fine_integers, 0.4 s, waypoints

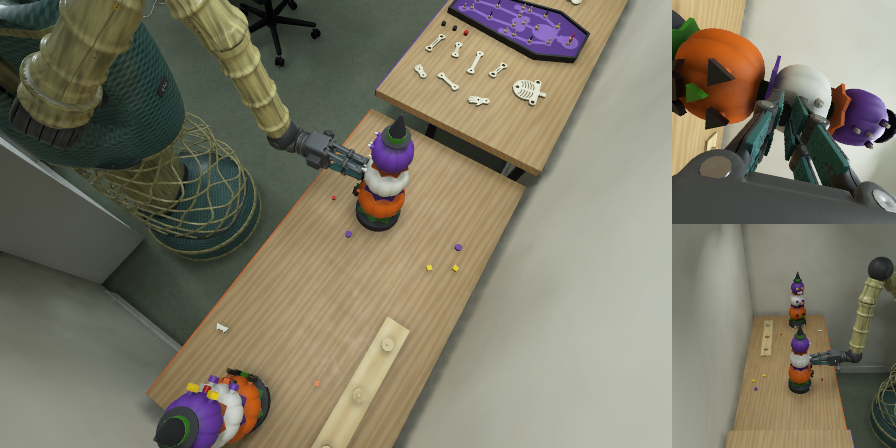R 791 -176 199, 95 -32 -1, 1 0 100, 13. Base. Camera 809 -649 947, -7 38 -92, 99 15 -1
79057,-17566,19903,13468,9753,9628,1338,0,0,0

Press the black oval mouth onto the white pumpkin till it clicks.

79166,-17546,19877,13503,9689,9563,2838,-7,-1,-2
